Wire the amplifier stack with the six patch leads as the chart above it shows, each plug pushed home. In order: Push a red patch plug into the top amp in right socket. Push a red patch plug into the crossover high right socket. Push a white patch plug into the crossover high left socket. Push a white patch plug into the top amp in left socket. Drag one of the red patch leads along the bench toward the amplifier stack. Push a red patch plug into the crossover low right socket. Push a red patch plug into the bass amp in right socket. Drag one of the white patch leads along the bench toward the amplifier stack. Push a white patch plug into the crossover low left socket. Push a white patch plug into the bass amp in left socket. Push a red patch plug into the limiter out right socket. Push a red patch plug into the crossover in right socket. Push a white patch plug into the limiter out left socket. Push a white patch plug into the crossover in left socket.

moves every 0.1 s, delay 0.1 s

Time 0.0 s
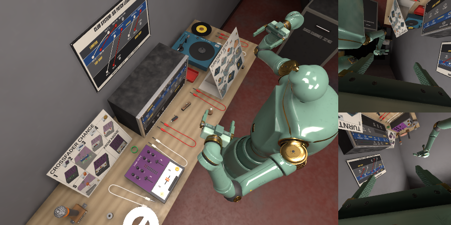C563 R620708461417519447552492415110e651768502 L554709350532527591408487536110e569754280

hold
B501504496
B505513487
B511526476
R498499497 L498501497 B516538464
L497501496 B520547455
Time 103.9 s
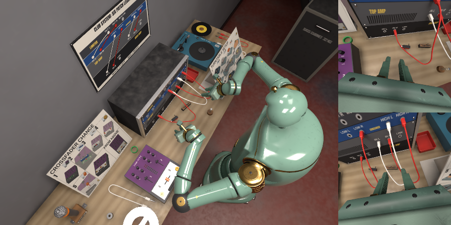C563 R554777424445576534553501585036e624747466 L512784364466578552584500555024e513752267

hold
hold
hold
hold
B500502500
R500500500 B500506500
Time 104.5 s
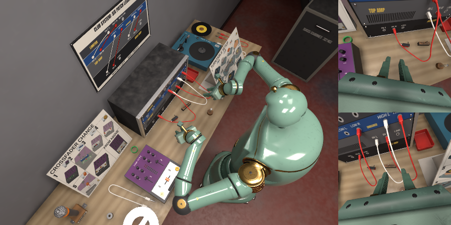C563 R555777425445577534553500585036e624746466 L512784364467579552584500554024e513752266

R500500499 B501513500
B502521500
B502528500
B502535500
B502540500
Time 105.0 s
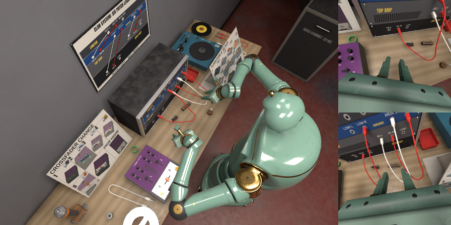C563 R549777416445577534553500585036e616747456 L506784356467579552584500554024e506752257

B503546500
B503551500
B503554500
B503558500
B504560500
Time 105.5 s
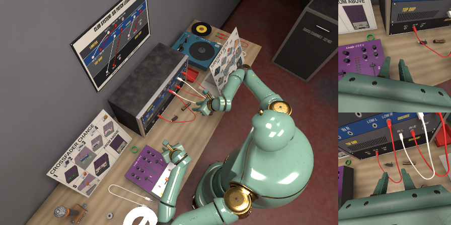C563 R533777395445577534553500585036e600747433 L491784334467579552584500554024e490752234

B504561500
B504561500
B504563500
B503560500
B503558500
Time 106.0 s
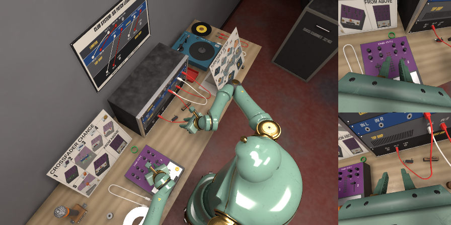C563 R514777368445577534553500585036e581747407 L471784307467579552584500554024e471752208

B504555500
B504551500
B503546500
B502542500
B502535500
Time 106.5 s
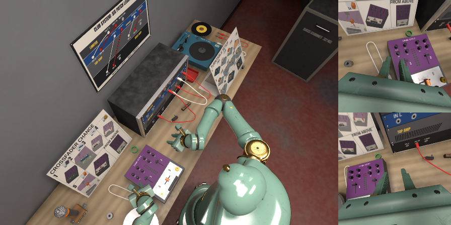C563 R497777344445577534553500585036e566747385 L454784283467579552584500554024e455752186

B502528500
B501522500
L501499501 B501514500
B500507500
hold
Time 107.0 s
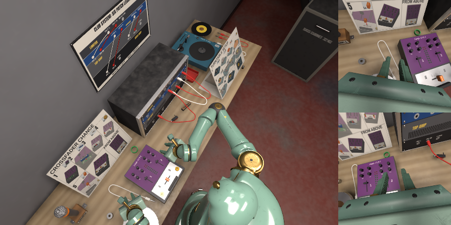C563 R491777335445577534553500585036e560746377 L448784275467579552584500554024e450752178

hold
hold
hold
hold
hold
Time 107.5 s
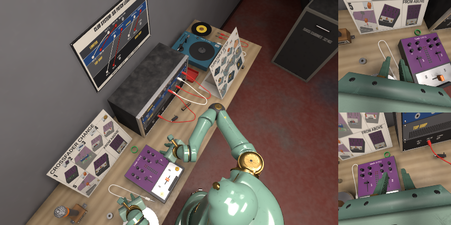C563 R491777336445577534553500585036e560747377 L448784275467579552584500554024e450752178

L491501502500505500500
L481504504499510500500
L472506506499515500500
L467506507499517500500
L465506507500518500500
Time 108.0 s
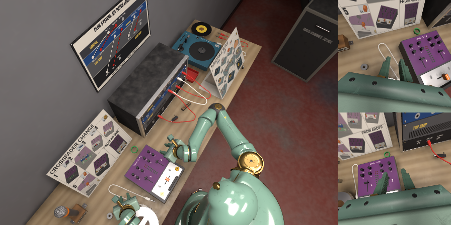C563 R491777336445577534553500585036e560747377 L437786278478579557593500536024e450752176

L465505507500519500500
L464506506499519500500
L464507507499519500500
L465514508499519501500
L467522508499518501500
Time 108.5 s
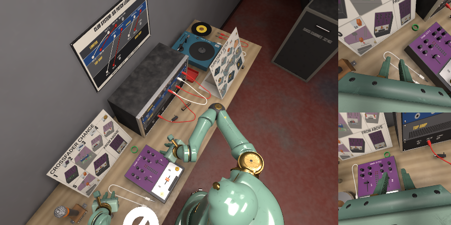C563 R491777336445577534553500585036e560746377 L418791282499580560600500502024e448754184

L475535508500514500500
L485544507500509501500
L493542505499504501500
L499531503
L501518501500500501500
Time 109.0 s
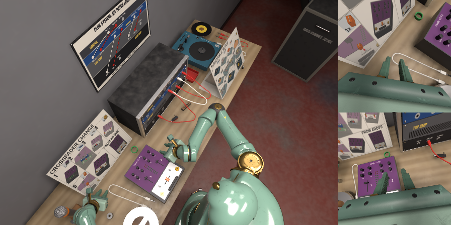C563 R491777336445577534553500585036e560746377 L410808285509580560599499486024e449763196

hold
hold
hold
L501506506
L502513513
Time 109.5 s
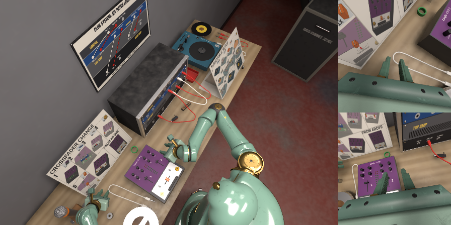C563 R491777336445577534553500585036e560746377 L410812286508580560599500486024e450764197

L503521518
L503525519
L502524514
L501518506
L501510501
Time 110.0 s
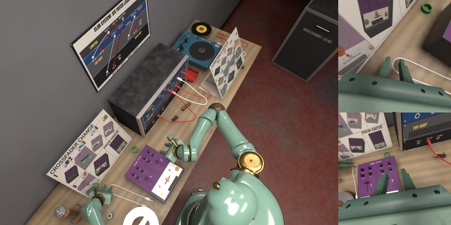C563 R491777336445577534553500585036e560746377 L411823293508580560599500486024e452769206

L501503500
hold
hold
L500501500
L500502499
L500504499
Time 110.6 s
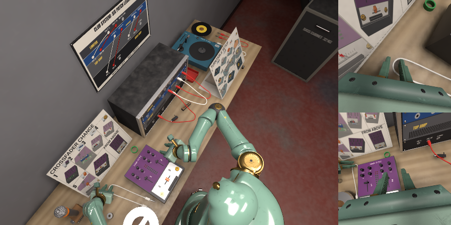C563 R491777336445577534553500585036e560747377 L411826294508580560599500487024e452770207

L500504500
L501504500
L500500500
hold
hold
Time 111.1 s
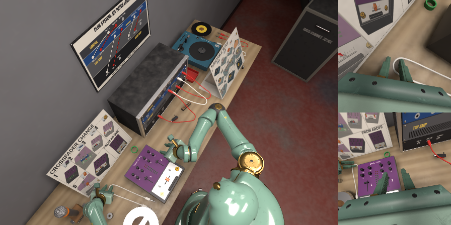C563 R491777336445577534553500585036e560747377 L411826293508580560599500487024e452770207

hold
hold
hold
L501500500500500500476
hold
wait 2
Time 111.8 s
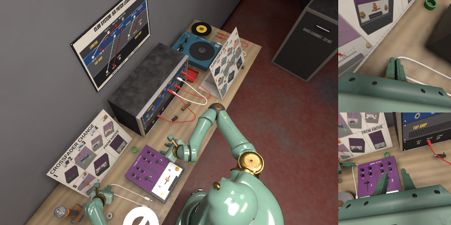C563 R491777336445577534553500585036e560747377 L411826293508580560599500487003e453770207

hold
hold
L501486499501500500500
L501471499502500500500
L501460498503499500500
L501456498504499499500
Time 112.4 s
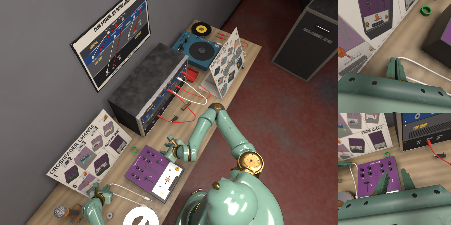C563 R491777336445577534553500585036e560747377 L411814293507578562599501488003e451767203

L501452498504499499500
L502453498504500499500
L502453499503500499500
L502452499503499499500
L503452499504499499500
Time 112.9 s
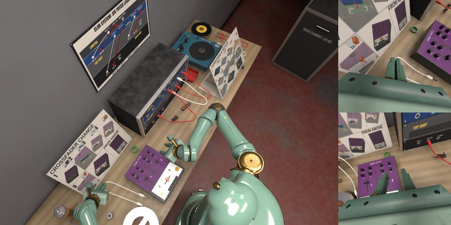C563 R491777336445577534553500585036e560747377 L412791292507574567599500489003e448758197

L503453499504499500500
L503453499504499500500e495479494
L503454499503499499500
L505453499503499499500
L506453499503499500500
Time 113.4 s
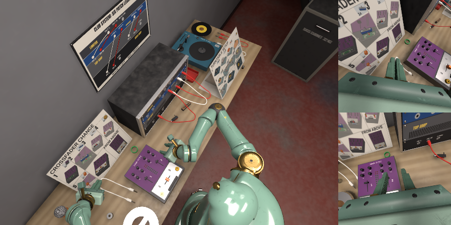C563 R491777336445577534553500585036e560747377 L414763292506569572600500492003e445748194

L507453498503499500500
L508454498503499500500
L509454498503499499500
L510454498503499499500
L514455499503499500500
